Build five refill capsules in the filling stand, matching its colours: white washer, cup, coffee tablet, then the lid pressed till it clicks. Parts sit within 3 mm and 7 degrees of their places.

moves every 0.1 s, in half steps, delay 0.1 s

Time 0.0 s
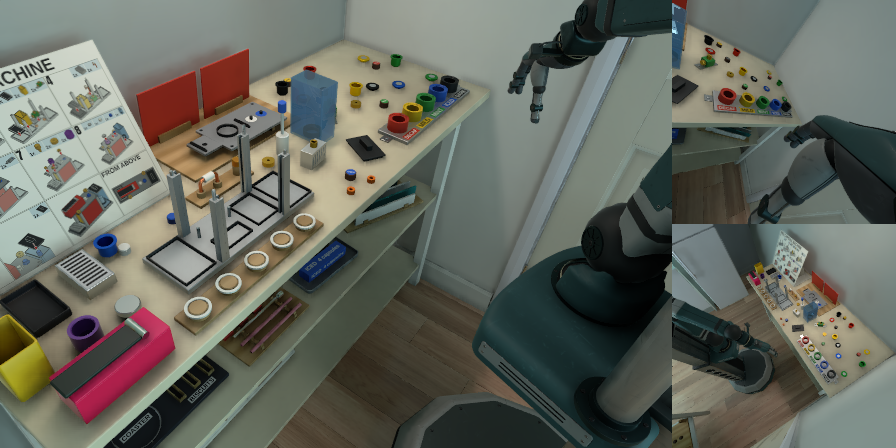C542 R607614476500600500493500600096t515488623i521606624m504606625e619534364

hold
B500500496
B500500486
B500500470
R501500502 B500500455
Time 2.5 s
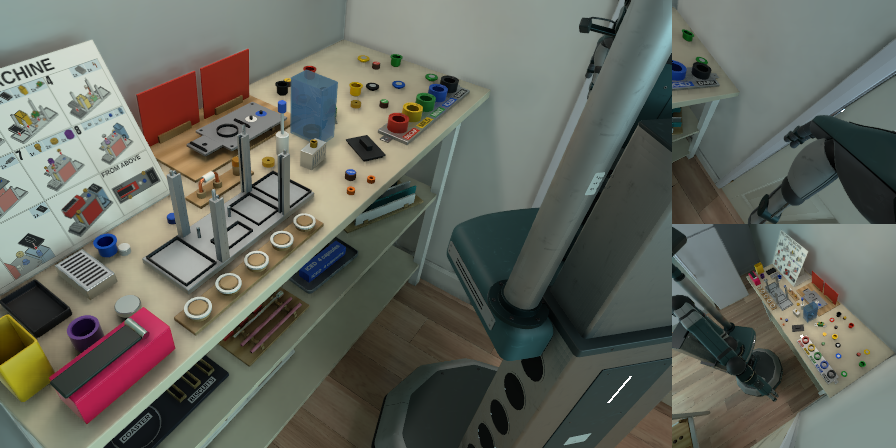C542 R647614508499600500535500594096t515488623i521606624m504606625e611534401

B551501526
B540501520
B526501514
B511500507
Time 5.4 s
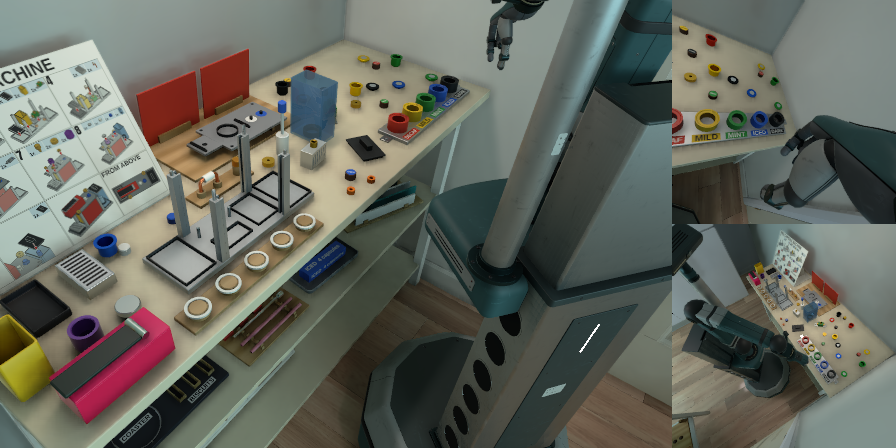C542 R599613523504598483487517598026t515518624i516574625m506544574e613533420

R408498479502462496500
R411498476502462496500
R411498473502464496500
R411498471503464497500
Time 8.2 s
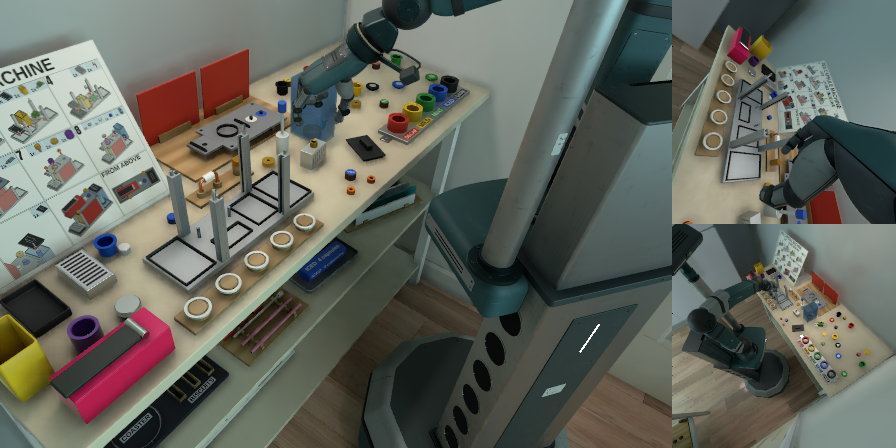C542 R505611440493596527404501471035t515512624i515581625m506544575e620533433

R479540423498482501500
R487568448498490501500
R495592470498494501500
R497604481
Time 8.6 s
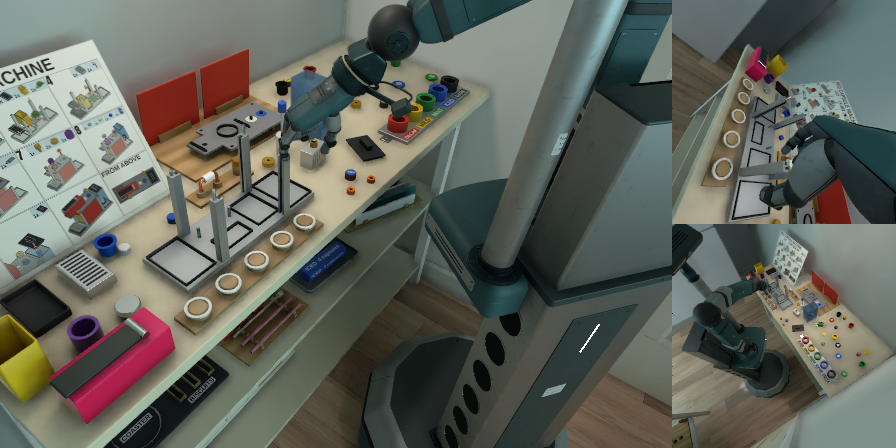C542 R500623427489596525408501460035t515512624i515581625m506544575e610532433

R498610489498498501500
R498602489
R498578491500498500500
R500552494
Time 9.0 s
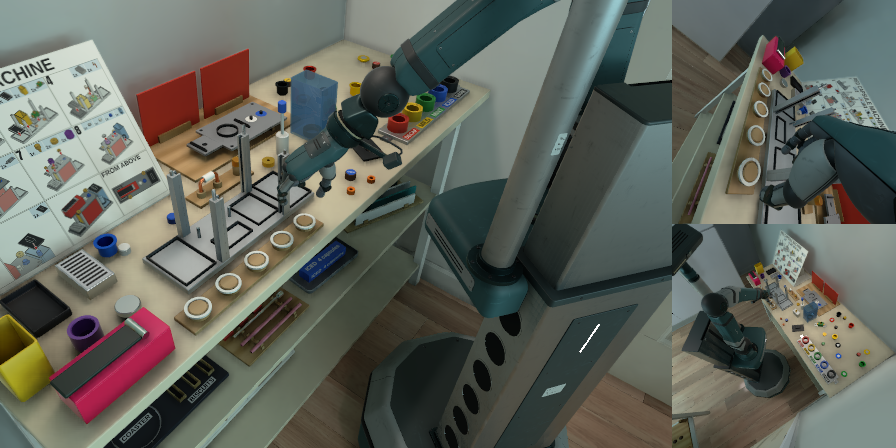C542 R500643425489596525409500459035t515512624i515581625m506544575e597534432

R502528496
hold
hold
R500498500
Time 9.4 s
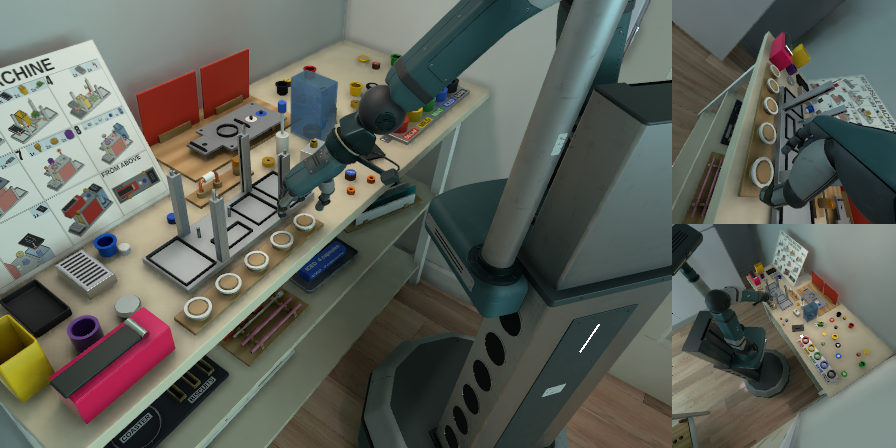C542 R500647425489596525409500458035t515512624i515581625m506544575e594534432

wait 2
R507510499
R513520500
R510524499
R504522499t500501500i500499500
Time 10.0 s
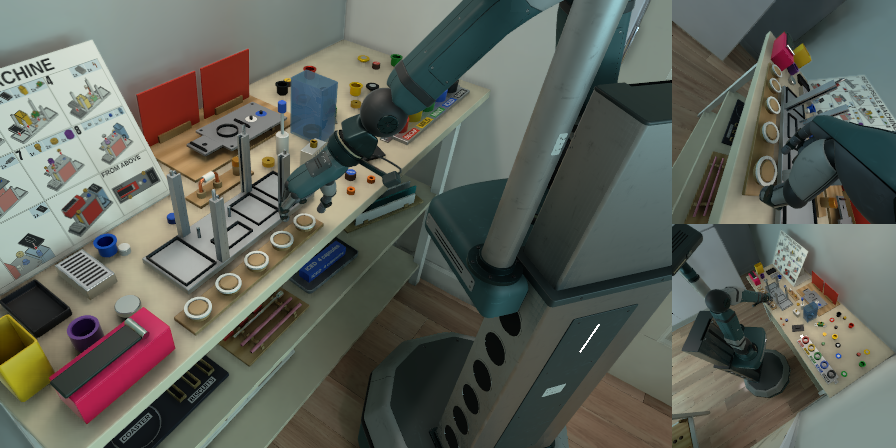C542 R501649424489596525409500458035t515512624i515581625m506544575e593534432

R502518499t500505500i500495500m500500499
R500512500t500501500i500499500
Rt500506500i500495500
Rt500499500i500501500
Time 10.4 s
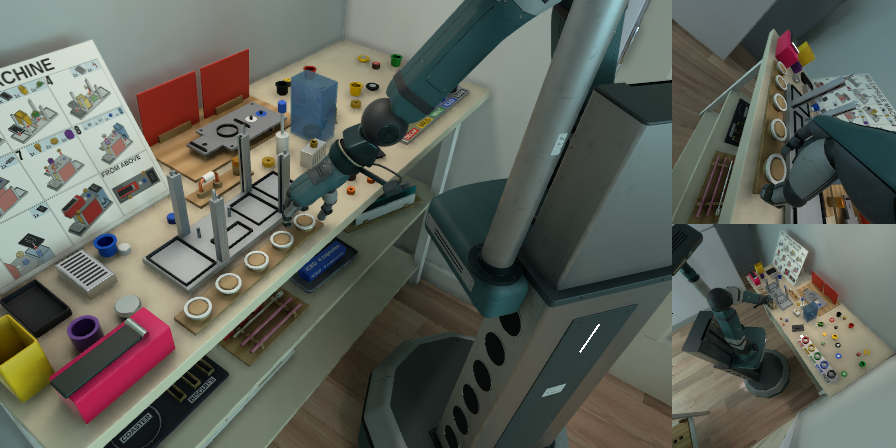C542 R501653424489596525409500458032t515515625i515579625m506544574e590535432

Rt500505500i500494500
Rt500509500i500495500
hold
Rt500504500i500495500
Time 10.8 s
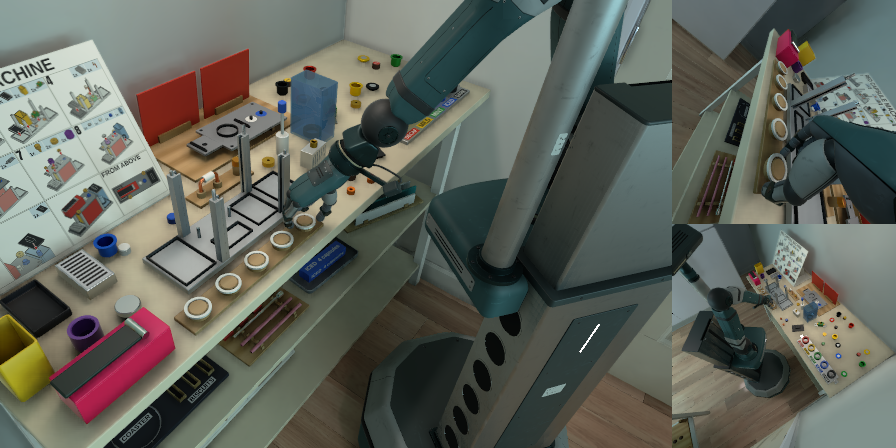C542 R501653424489596525409500458025t515519625i515574625m506544574e590535432

Rt500501499i500495499
Rt500506498i501490498m500500498
Rt501512497i502486497m500500497
Rt501513497m500500497
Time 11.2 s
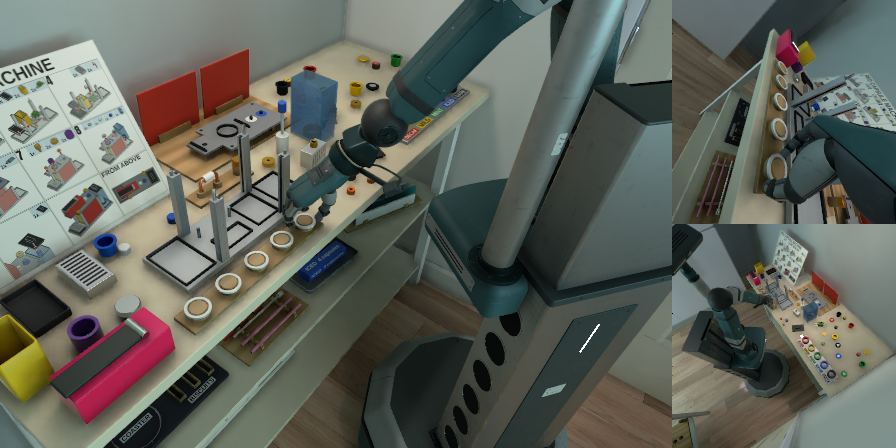C542 R501653424489596525409500458022t515521624i515572625m506544573e590535432

Rt501514498m500500497
Rm500500497
Rm500500497
Rm500500497
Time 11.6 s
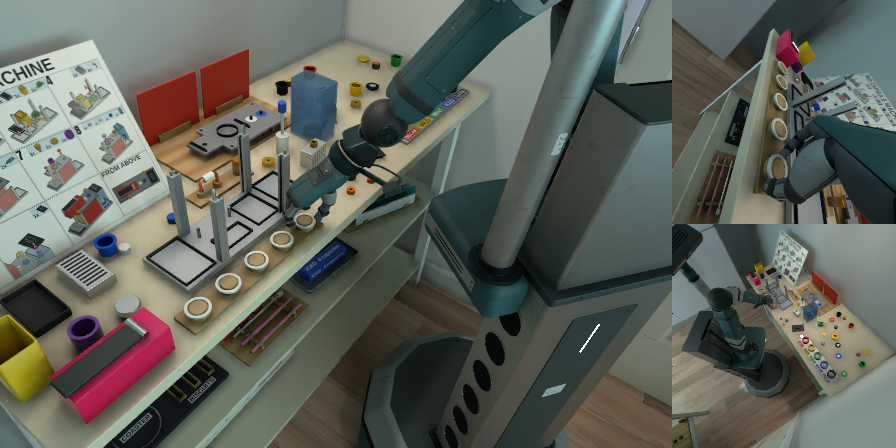C542 R501653424489596525409500458021t515522624i516572625m506544569e590535432

hold
R500498500t501513497m500500497
R503486503
R508472509
R521452521500504500500m500501498
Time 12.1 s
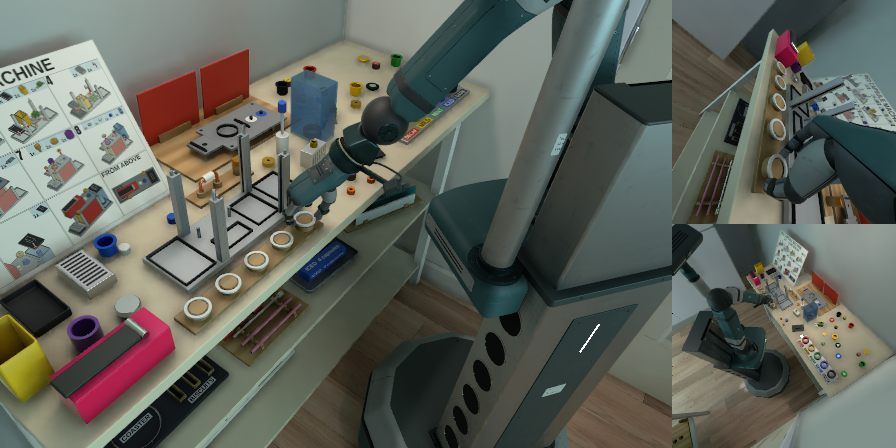C542 R502650425489596525409500459021t515522624i516572625m506544565e593534432

R534442539500510500500
R549452560500516500500
R560472575502520499500
R563488586503520492500
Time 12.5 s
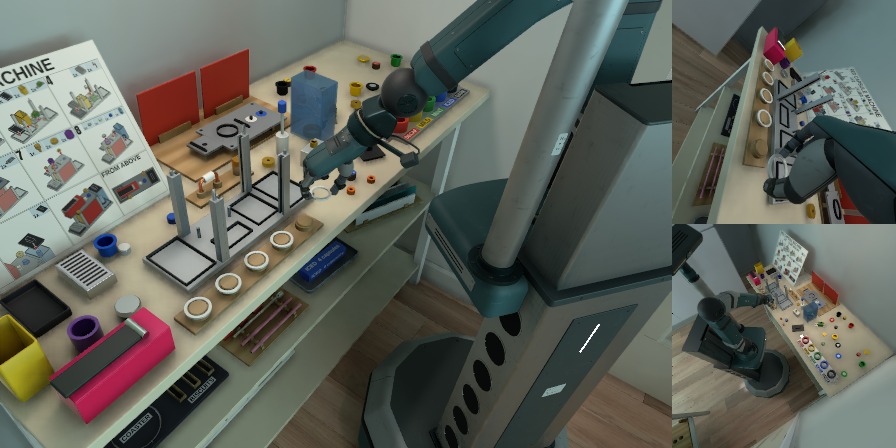C542 R510641434491596526406500466021t515522624i516572625m506545563e605532433

R564496593505520485500
R561500598506522482500
R559502599504522483500
R556502602502528487500
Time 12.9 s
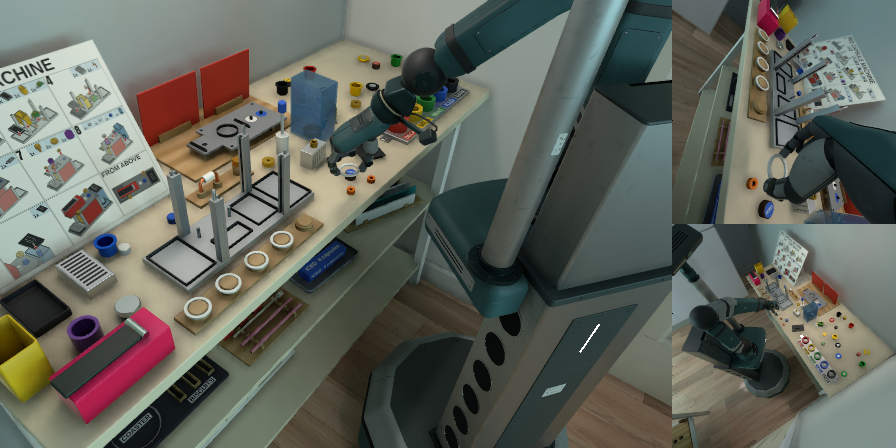C542 R523640451503596528402509480021t515522624i516572625m506545563e617532433

R556500605502532493500
R554500606502534496500
R554500609502536499500
R551500612502538499500
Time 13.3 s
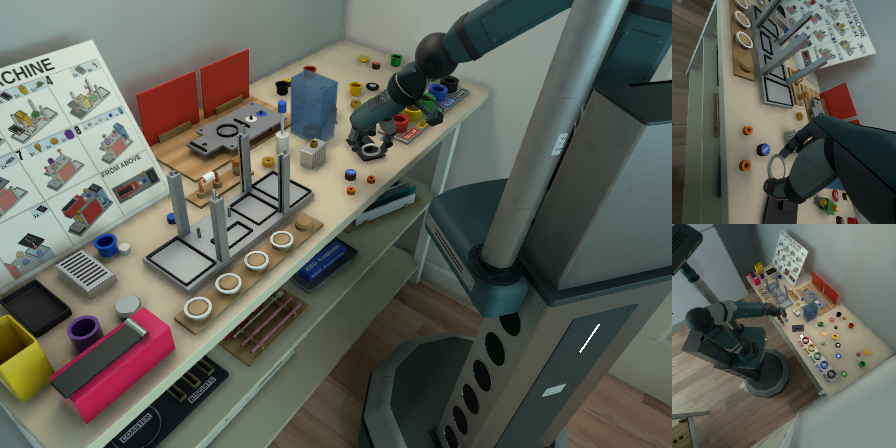C542 R534640470514595527401514502021t515522624i516572625m506545563e620533430

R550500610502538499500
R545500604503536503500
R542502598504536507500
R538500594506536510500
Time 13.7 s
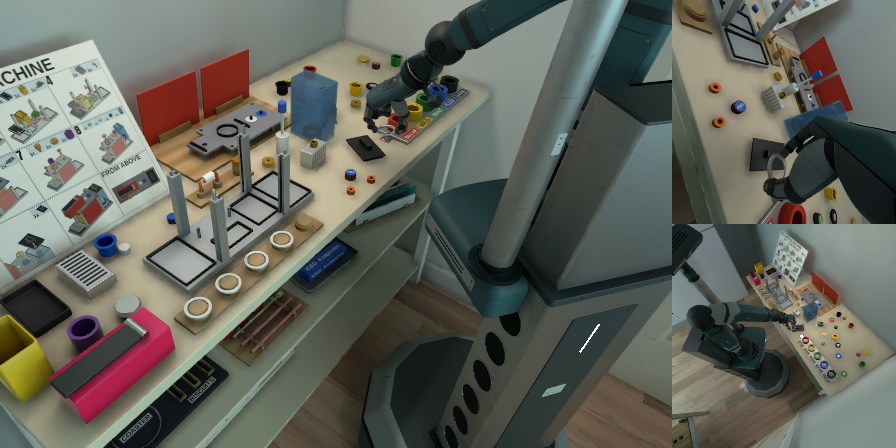C542 R544640492518596522405511531021t515522624i516572625m506545563e616532430

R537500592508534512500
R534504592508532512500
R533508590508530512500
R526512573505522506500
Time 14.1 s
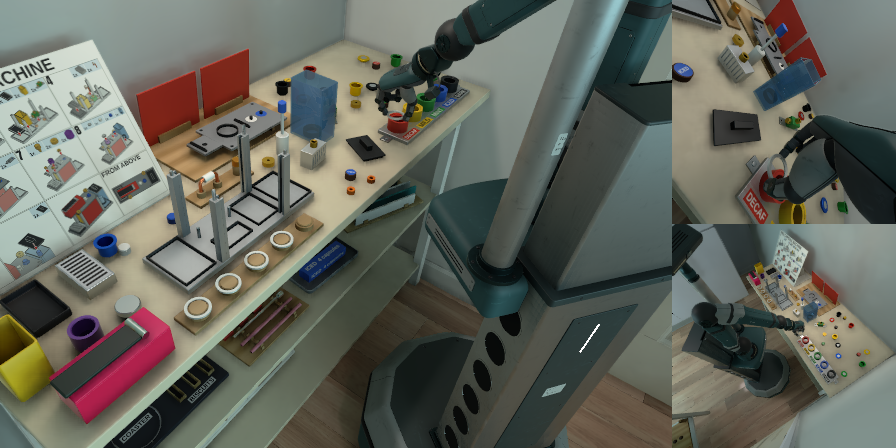C542 R550641508516596522413503549021t515522624i516572625m506545563e613532432

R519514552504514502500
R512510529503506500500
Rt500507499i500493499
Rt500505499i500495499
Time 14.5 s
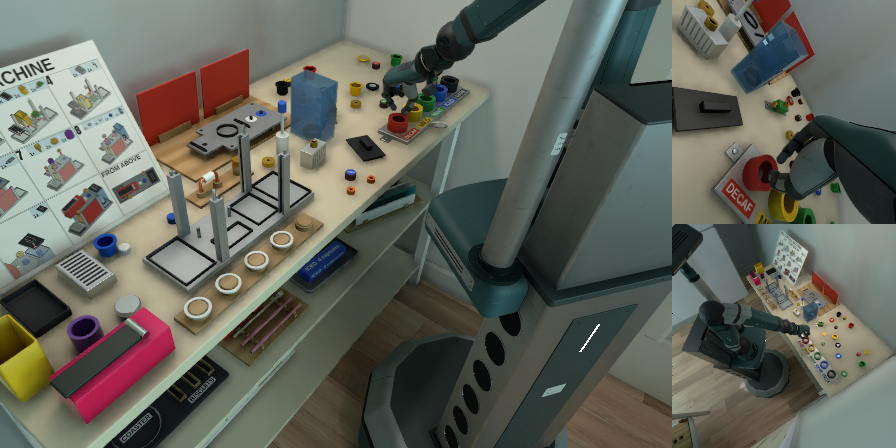C542 R553643516516596522418500557004t516534622i517560623m506545563e609532438

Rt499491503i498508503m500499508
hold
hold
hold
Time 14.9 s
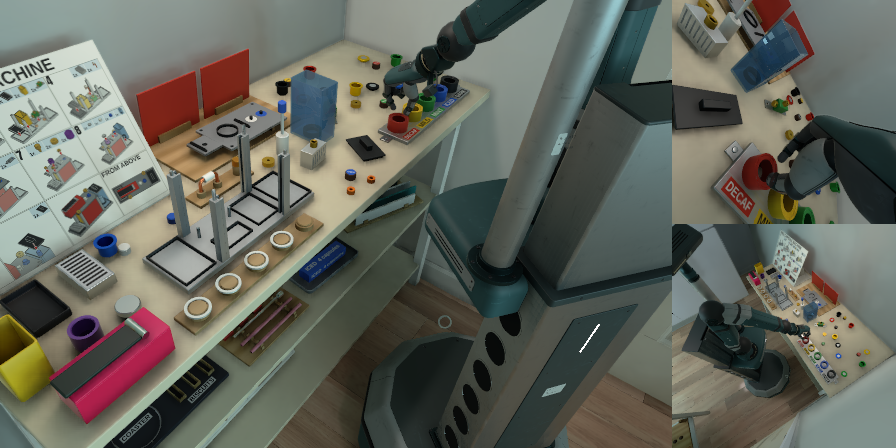C542 R553643517516596523418500557012t515528624i515566626m506543570e609532438

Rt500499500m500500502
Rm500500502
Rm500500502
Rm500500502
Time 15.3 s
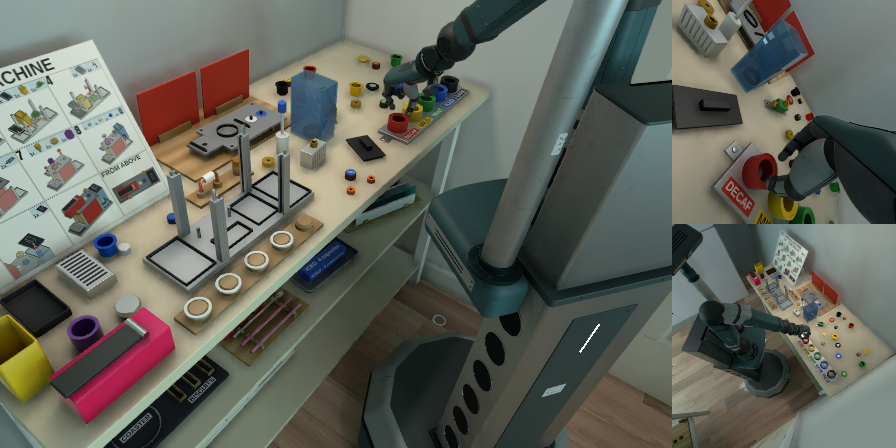C542 R553643517516596523418500557014t515526624i515568626m506543573e609532438

hold
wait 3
R508484506498506501500t500498500i500502500
R519468513495514504500t500488500i500512500
R538458523494522505500
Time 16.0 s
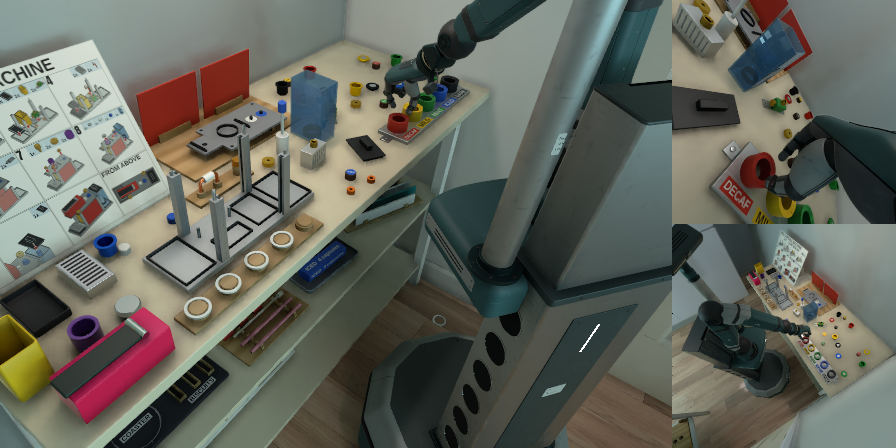C542 R554641517516596522419500559016t515525625i515569626m506543574e609532437

R554460532492530507500
R565470539491536508500
R571482539491538508500
R573490542494536508500
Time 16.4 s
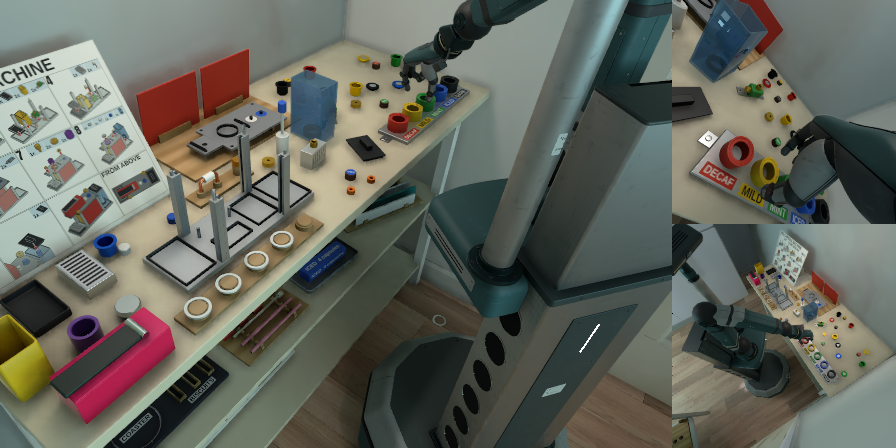C542 R566634524514598511437500577032t515514624i515579626m506543574e612532432

R576494543495536507500
R581498541495538507500
R582500540497538508500
R584504536497538508500
